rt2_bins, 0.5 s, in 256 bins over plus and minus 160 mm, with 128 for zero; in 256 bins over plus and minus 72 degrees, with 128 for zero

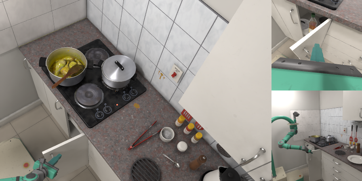R 248 -400 845, 70 30 -64, 40 -92 0, 0. Camera 114 -887 2394, 45 31 -84, 74 -65 16

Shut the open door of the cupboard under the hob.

0 131 145 128 128 128 128 254
